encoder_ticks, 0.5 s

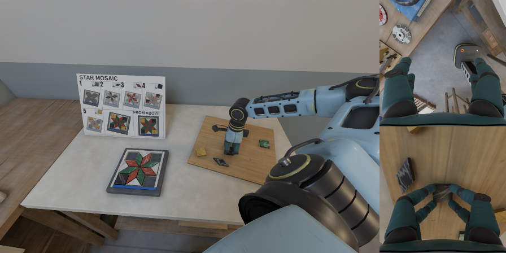R joints 28 102 -57 114 89 -60 66, 327 -465 891, 0 0 -100, 63 -77 0, 24, tips 18 -20 130, 19 20 130, -19 19 130, -19 -20 130. L joints 25 112 -10 110 -66 98 -75, 353 441 1158, 0 0 -100, 0 -100 0, 112, tips 19 66 131, 19 -66 131, -19 -66 131, -19 66 131. Torso joints 739. Base. Head -40 44. Camera 115 -52 1443, 55 -46 -70, -64 -77 0
2364,3214,1400,3346,3060,1369,2802,24,18,-20,130,19,20,130,-19,19,130,-19,-20,130,2327,3317,1936,3296,1298,3162,1193,112,19,66,131,19,-66,131,-19,-66,131,-19,66,131,739,0,0,2048,1596,2549

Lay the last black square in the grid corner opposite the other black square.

2372,3228,1408,3358,3072,1358,2802,8,18,-6,125,19,-2,121,-19,-3,121,-19,2,121,2330,3318,1933,3297,1298,3162,1193,112,19,66,131,19,-66,131,-19,-66,131,-19,66,131,739,0,0,2048,1597,2549
